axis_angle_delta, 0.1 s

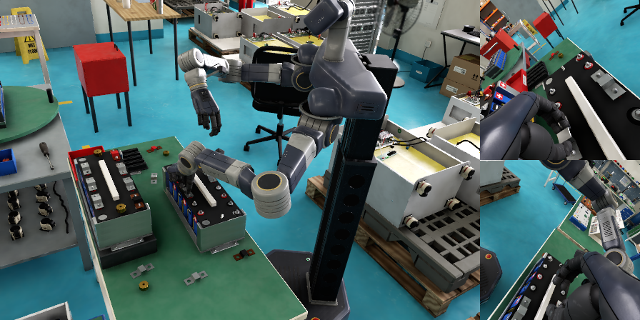R 416 71 320, -2 -2 -100, -54 84 0, 29, tips 16 25 124, 24 69 125, 6 69 125, -10 40 66, -22 39 60. L 488 167 136, -2 -2 -100, -53 85 -1, 17, tips 15 -30 125, 24 -62 125, 6 -62 125, -10 -43 56, -22 -42 51. Base. Camera 290 1222 962, 1 -83 -55, -100 -5 6

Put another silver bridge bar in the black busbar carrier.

right position: 0.0 0.0 0.0; gripper: 2.9; thumb: 0.0 0.0 0.0; index: 0.0 0.0 0.0; middle: 0.0 0.0 0.0; ring: 0.0 0.0 -0.1; little: 0.0 0.0 0.0
left position: 0.0 0.0 -0.1; gripper: 2.6; thumb: 0.0 0.7 0.0; index: 0.0 -0.5 0.0; middle: 0.0 -0.6 0.0; ring: 0.0 0.1 0.2; little: 0.1 0.1 0.2
base: 0.0 0.0 0.0
